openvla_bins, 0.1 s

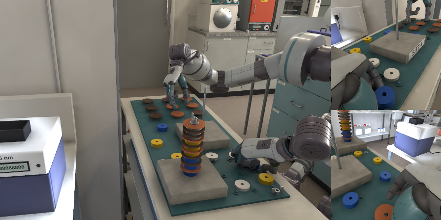R 65 -31 1208, 28 96 9, -68 26 -69, 44, tips 22 14 154, 22 102 155, 8 54 93. L 280 183 873, 10 69 72, 92 20 -33, 27, tips 24 -25 133, 25 -91 135, 8 -55 93. Camera 506, 3 -92 -39

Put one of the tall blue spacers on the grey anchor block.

128 128 128 128 128 128 93 128 128 128 128 128 128 128 128 128 128 128 128 128 128 128 46 128 128 128 129 130 128 128 128 128
